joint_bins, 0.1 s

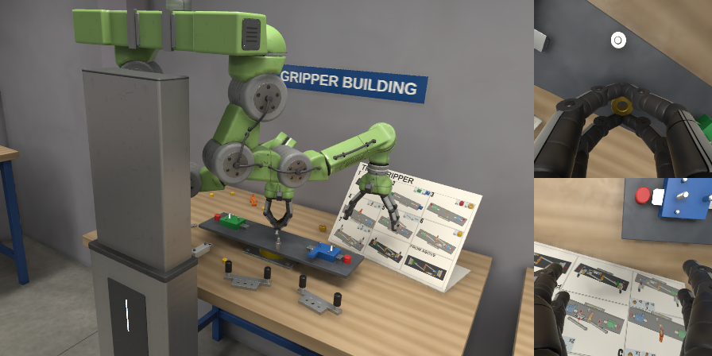R joints 31 -26 92 40 129 136 3, 425 -402 1010, 0 0 -100, -9 100 0, 126, tips 18 -74 147, 18 74 147, -18 74 147, -18 -74 147. L joints -53 2 27 88 108 161 101, 327 -130 956, 0 0 -100, -50 87 0, 0, tips 19 5 146, 18 -6 147, -18 -6 146, -18 5 146. Torso joints 810. Base. Camera -769 -774 1534, 80 51 -32, 54 -84 4

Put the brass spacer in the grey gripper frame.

128 128 128 128 128 128 128 255 128 128 128 128 128 128 128 128 128 128 128 128 128 127 127 126 137 117 138 0 128 128 128 128 128 128 128 128 128 128 128 128 128 128 128 128
